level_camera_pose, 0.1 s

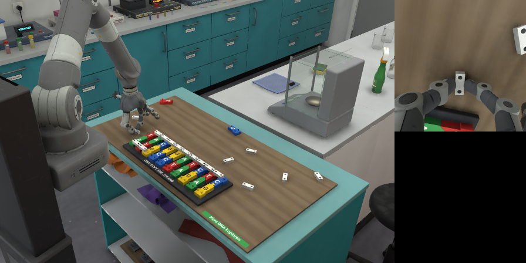R -274 911 1499, 2 100 3, 57 -3 82, 12, tips 0 -19 176, 30 116 164, 0 16 178, -30 117 163. Base. Camera 945, 0 53 85, 100 0 0
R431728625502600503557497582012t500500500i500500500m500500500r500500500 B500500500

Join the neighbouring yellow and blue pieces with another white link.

R431724625502600503557497582000t500503499i500495503m500496498r500494505
